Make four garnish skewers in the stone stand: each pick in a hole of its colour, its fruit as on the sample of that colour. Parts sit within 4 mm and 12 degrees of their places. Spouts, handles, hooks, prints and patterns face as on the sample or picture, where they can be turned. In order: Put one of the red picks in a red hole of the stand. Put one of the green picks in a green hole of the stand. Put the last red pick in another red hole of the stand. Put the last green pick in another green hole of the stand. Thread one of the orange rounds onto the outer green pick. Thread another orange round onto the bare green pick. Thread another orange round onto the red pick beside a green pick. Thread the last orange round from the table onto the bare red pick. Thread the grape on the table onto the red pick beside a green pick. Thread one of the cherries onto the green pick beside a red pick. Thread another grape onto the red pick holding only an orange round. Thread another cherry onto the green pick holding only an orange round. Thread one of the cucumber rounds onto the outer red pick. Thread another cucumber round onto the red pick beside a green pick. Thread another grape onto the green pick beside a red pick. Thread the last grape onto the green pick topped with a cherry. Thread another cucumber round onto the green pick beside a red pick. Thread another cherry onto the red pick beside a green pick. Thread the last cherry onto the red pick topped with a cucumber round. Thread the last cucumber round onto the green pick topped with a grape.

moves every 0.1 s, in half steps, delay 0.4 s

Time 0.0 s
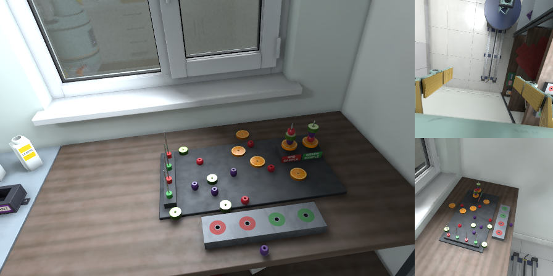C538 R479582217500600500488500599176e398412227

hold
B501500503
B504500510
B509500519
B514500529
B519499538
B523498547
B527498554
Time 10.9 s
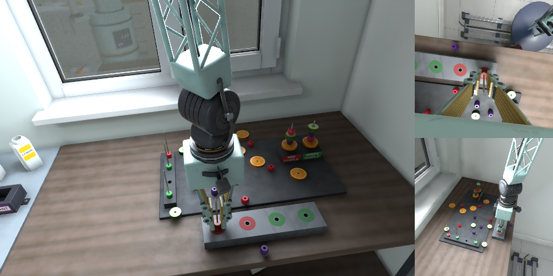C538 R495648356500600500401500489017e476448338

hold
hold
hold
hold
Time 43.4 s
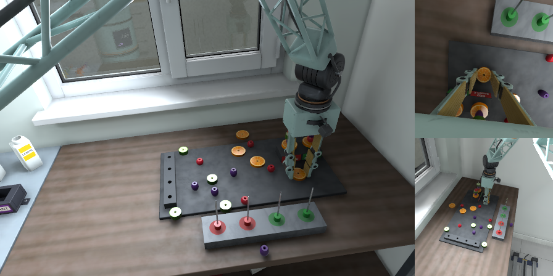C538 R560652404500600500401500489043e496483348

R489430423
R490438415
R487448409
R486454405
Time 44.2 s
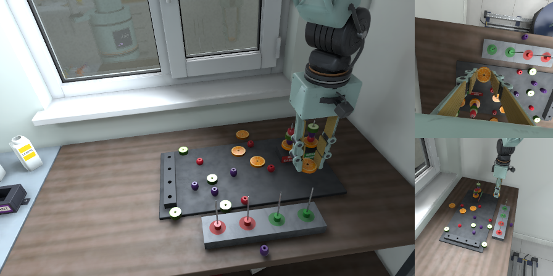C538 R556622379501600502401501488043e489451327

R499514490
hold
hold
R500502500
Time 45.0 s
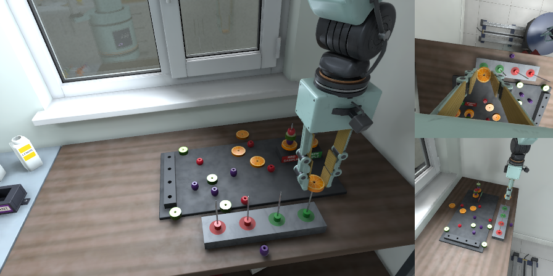C538 R554619362500600500401500488043e488446319

R502522502
R500526500
R500536500
R500546500
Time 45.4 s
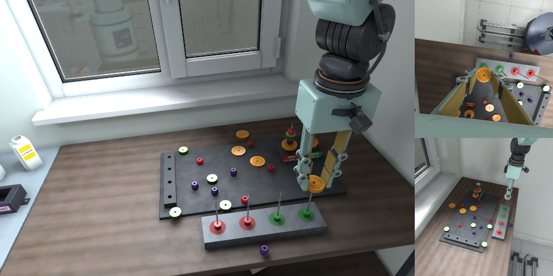C538 R554620362500600500401500489043e489447320

R500550500
R498552500
R498552500
R500552500
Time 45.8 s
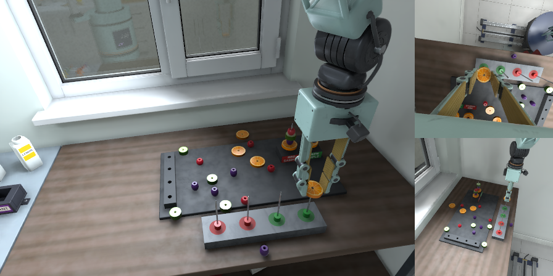C538 R554626362499600500401499489043e492452322

R500550498
R500546500
R500536500
R500524500
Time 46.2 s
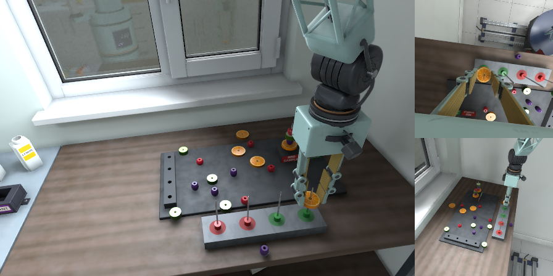C538 R554637362499600500401499489043e496458324

R500512500
hold
hold
R500506500500500500517
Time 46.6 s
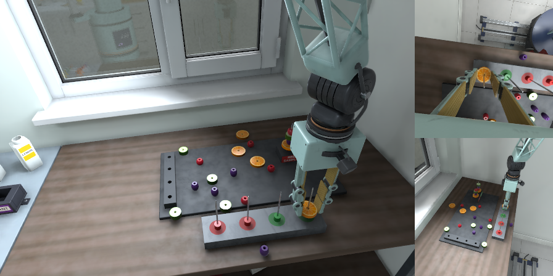C538 R554645362499600500401499489043e499463326

hold
hold
hold
R500490500
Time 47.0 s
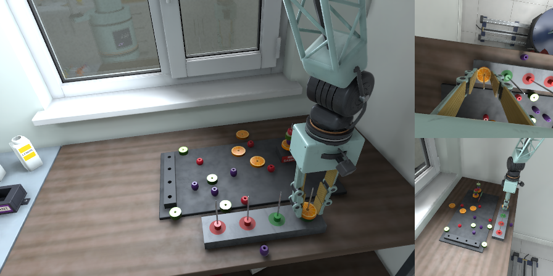C538 R554645362499600500401499489045e499463326

R500474500
R494458513
R483450537
R473464564
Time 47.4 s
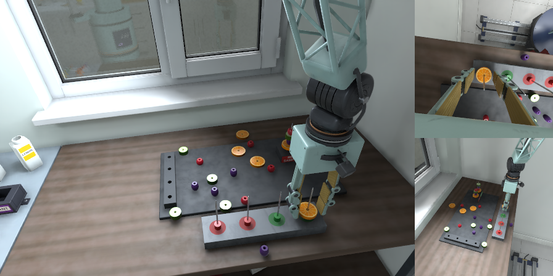C538 R554646362500600500401500489060e499463326

R465488582
R463506592
R461514594
R461516594
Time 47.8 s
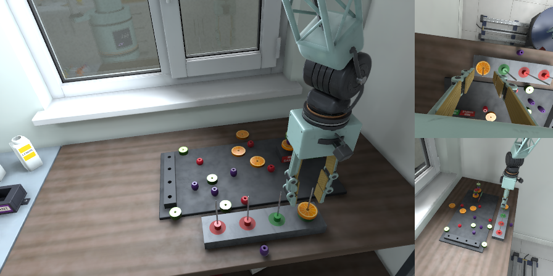C538 R551636370500600500401500489060e493458328

R461518592
R461518592
R463518592
R464522590
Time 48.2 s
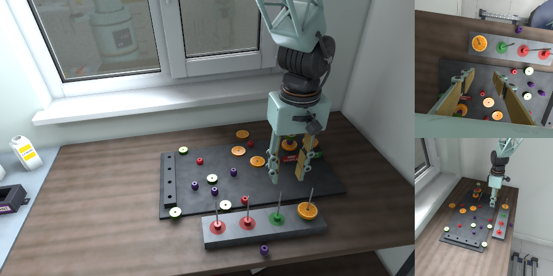C538 R542638390500600499401500489060e487462342

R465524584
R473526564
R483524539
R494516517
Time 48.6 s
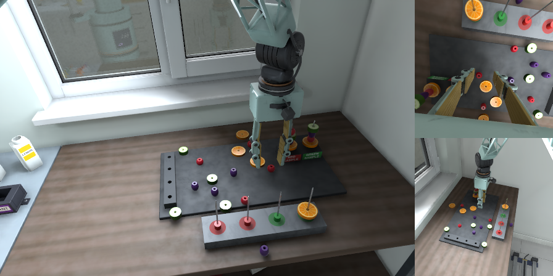C538 R534642410500600498401499489060e481470354

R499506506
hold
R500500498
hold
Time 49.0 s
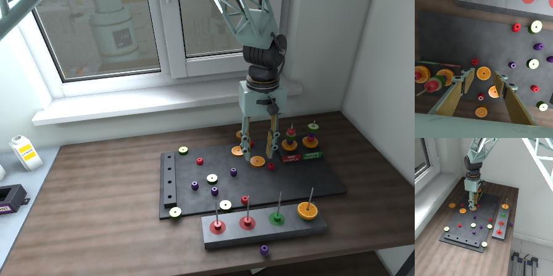C538 R530647420500600499401500489060e478476361

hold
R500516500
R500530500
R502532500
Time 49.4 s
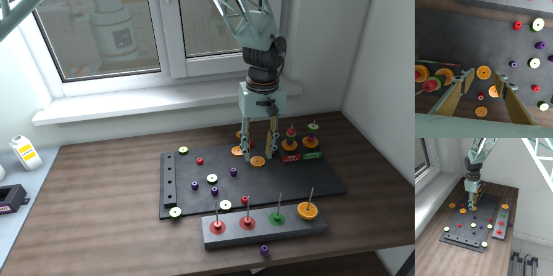C538 R530648420500600500401500488060e479475360

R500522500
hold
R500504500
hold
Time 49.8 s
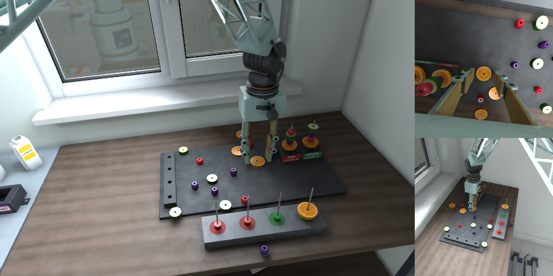C538 R530652420499600500401499488060e479477361

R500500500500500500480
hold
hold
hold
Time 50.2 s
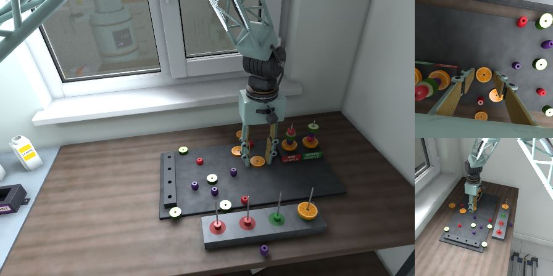C538 R530654420500600500401500488060e480480362

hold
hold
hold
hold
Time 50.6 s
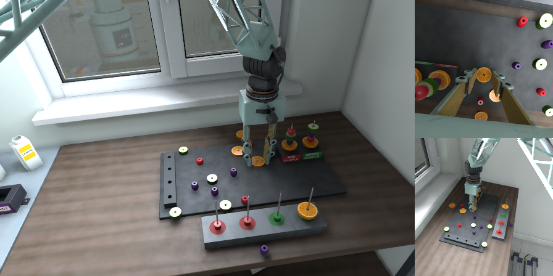C538 R530654420500600500401500488046e480480362

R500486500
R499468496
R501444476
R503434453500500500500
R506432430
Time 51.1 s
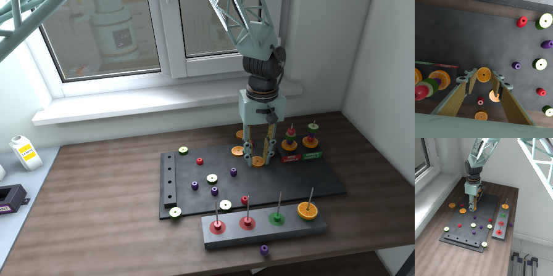C538 R530653420500600500401500488043e480479362

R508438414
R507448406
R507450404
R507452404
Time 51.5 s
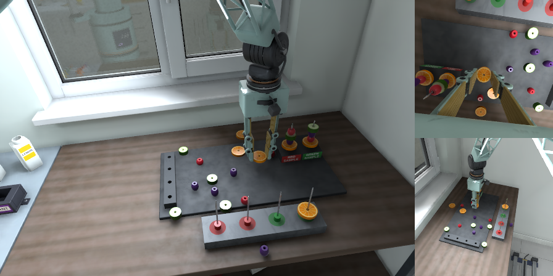C538 R531639411501600501401501488043e478465353

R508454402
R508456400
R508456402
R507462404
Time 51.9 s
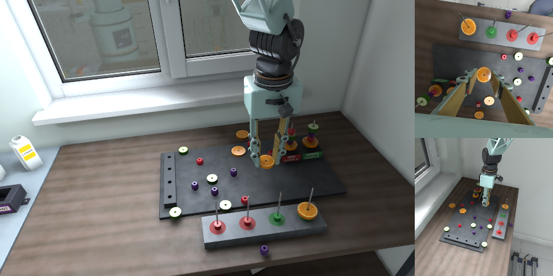C538 R532628391501600502401501489043e478451339

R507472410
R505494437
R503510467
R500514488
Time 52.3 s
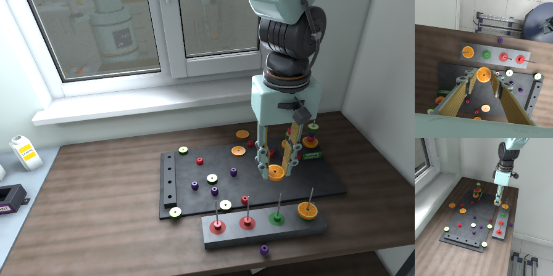C538 R534619369501600502401501489043e477439324

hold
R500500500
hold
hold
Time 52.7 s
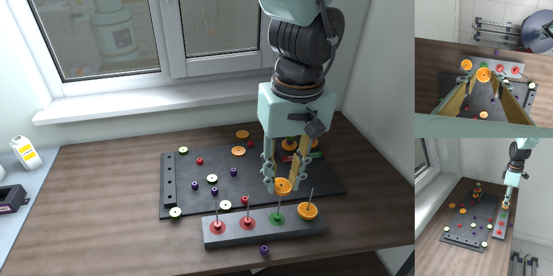C538 R534619360500600501401500489043e479437319

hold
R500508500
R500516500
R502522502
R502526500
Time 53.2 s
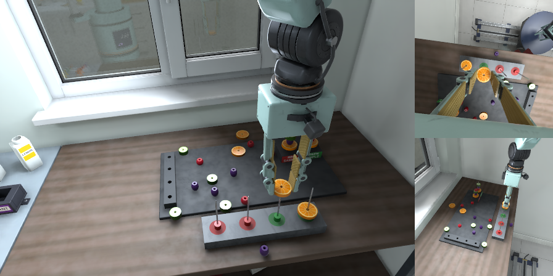C538 R534619360500600500401500488043e479438320

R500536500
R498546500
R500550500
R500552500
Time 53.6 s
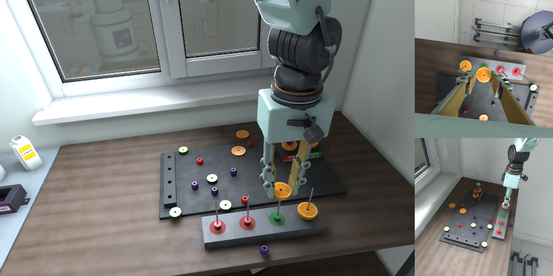C538 R534623360500600500401500488043e481441321

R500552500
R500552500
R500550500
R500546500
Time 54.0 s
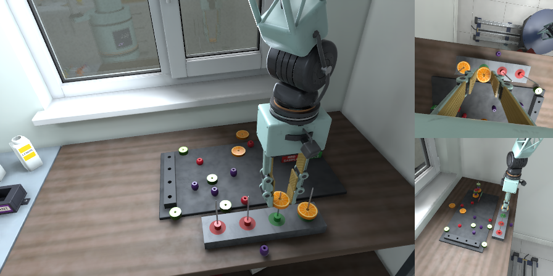C538 R534631360499600500401499488043e484445324

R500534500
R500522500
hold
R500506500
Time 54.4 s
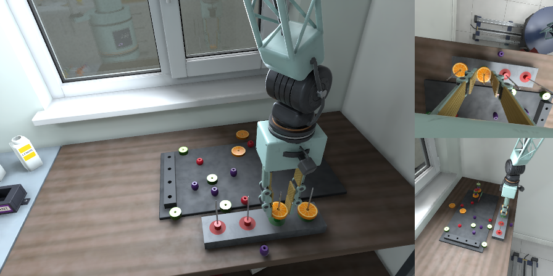C538 R534643360499600500401499488043e490454328

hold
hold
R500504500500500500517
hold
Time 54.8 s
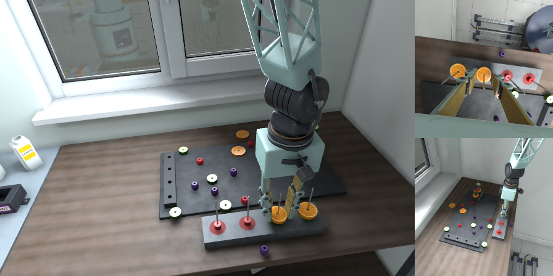C538 R534645360500600500401500488043e491455329

hold
hold
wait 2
R500490500
R500472500
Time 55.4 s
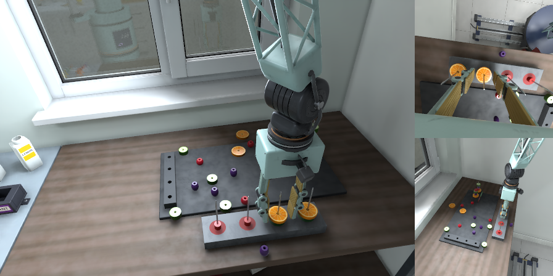C538 R534646360500600500401500488060e491456329

R494456515
R488452544500502500500
R482464571500504500500
R476486590498510500500
R474504601498514500500
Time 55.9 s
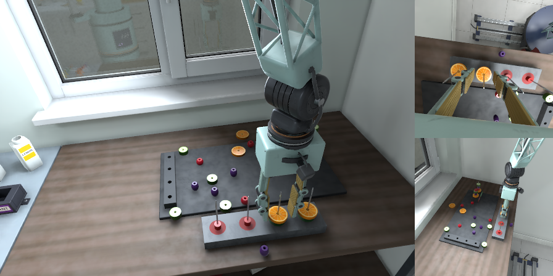C538 R534642360500600500401500489060e488452328

R475514605500514500500
R474514603502514500500
R474514601504516499500
R472516601504516499500
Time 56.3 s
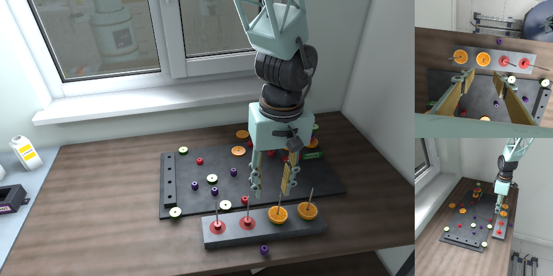C538 R531635374500600500400500493060e483451334

R474516601504516499500
R474516601504516501500
R474516603504514499500
R476518598504514499500
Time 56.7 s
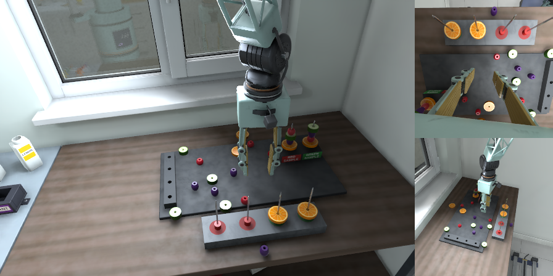C538 R525638396500600498400500504060e477458347

R477522594504512499500
R482524573504508499500
R488524544504504499500
R497516519
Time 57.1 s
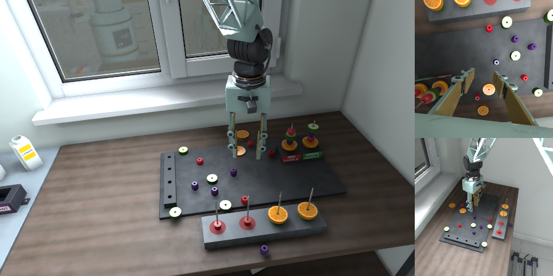C538 R519642421500600498402500517060e470470363

R501508506
hold
R500500498
hold
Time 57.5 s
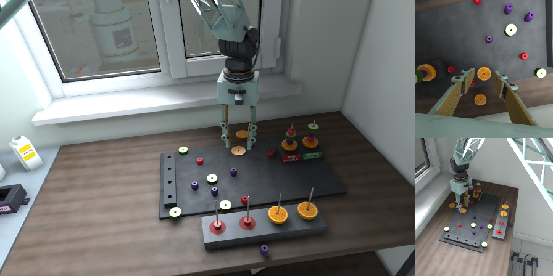C538 R515647435500600498403500523060e468477370

R500508500
R500524500
R500532500
R500526500
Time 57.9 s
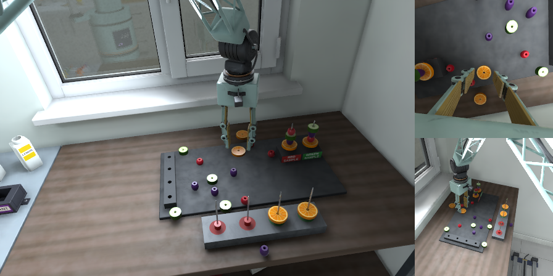C538 R515647435500600500403500523060e468477369

R500514500
hold
hold
hold
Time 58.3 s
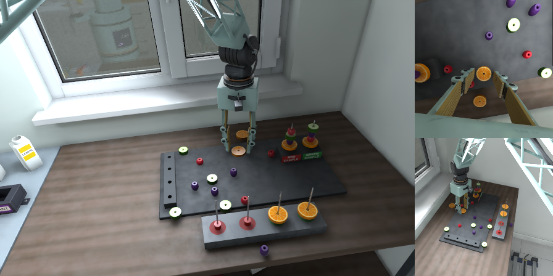C538 R515652435500600500403500523060e470480371

R500500500500500500480
hold
hold
hold
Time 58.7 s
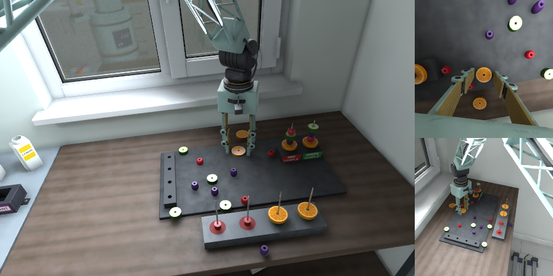C538 R515653435500600500403500523060e470481371

hold
hold
hold
hold
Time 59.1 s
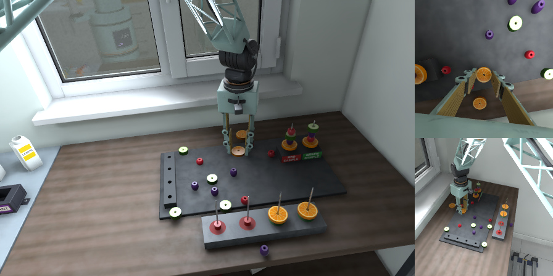C538 R515654435500600500403500523045e470481371

R500484500
R501466496
R500444472
R500436445500496500500
R499436419500490502500
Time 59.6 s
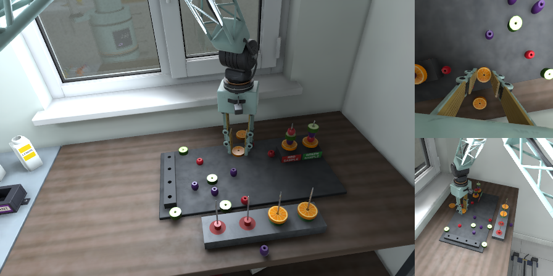C538 R515653435500600500403500523044e469480371

R499446405498486502500
R499456397494486503500
R499458395494486503500
R499460395494484503500
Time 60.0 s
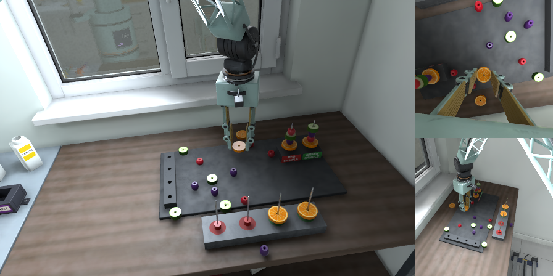C538 R515640425501600502402501519044e468465361

R499460395494484503500
R499462395494486503500
R499460393496486503500
R499462393496484501500
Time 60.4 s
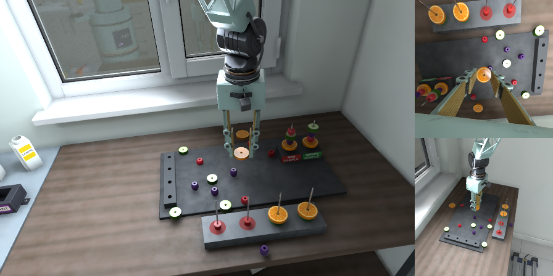C538 R515631405501600502400501510044e468454351

R499464393494484501500
R499470397494486503500
R500480403494490503500
R500498431496494501500
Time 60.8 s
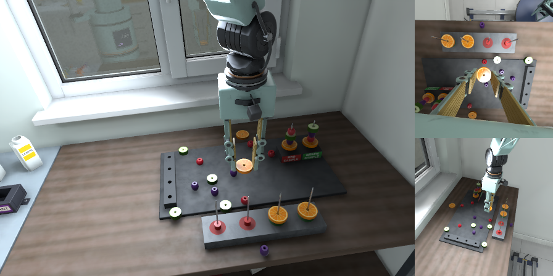C538 R514621379501600502400501497044e468438332

R501514465496498501500
R500514488
hold
hold
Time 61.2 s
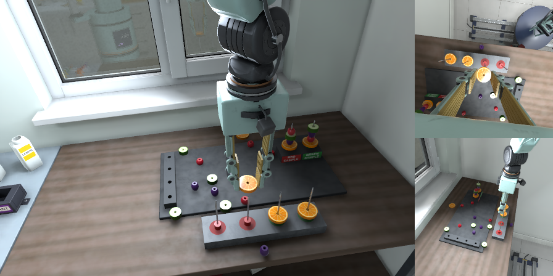C538 R514617361500600502401500489044e468431322

hold
R500510500
R500518500
R502522500
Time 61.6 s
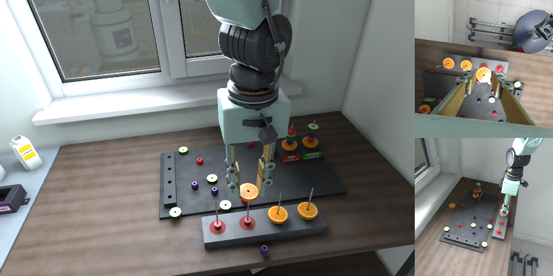C538 R514619358500600500401500489044e469431321

R500524500
R500534500
R500546500
R500550500
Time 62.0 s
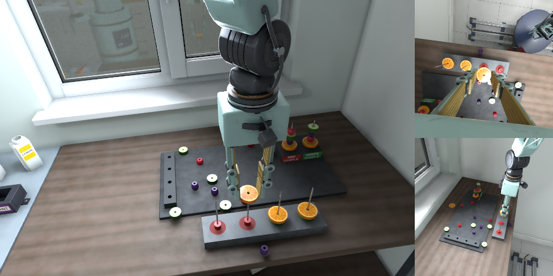C538 R514622358500600500401500489044e471433322

R500552500
R500550500
R500552500
R500548500
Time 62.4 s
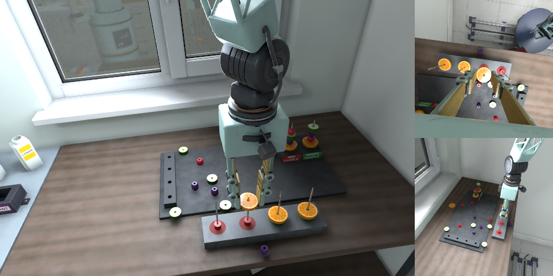C538 R514629358500600500401500489044e474437325

R500546500
R500534500
R500522500
R500512500
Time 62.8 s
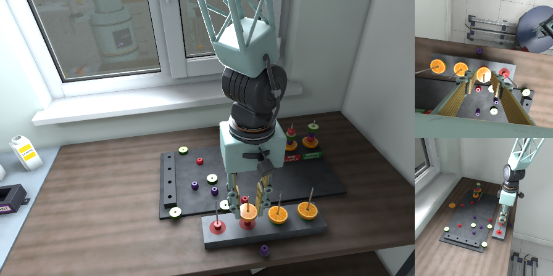C538 R514641358500600500401499489044e481446330

hold
R500506500
hold
R500506500500500500516
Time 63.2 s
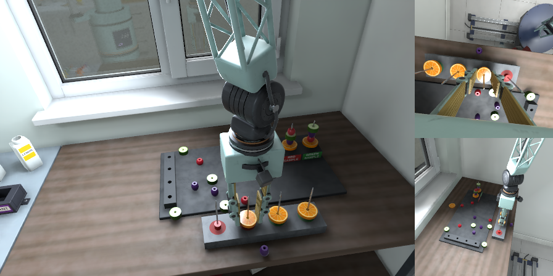C538 R514645358500600500401500489044e483450332

hold
hold
hold
R500494500
R500478500
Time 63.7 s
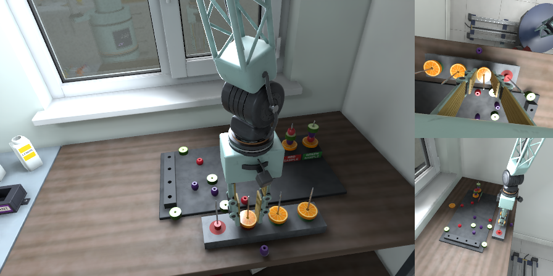C538 R514646358500600500401500489052e483450332

R499460506
R501452534
R503458566
R507478592
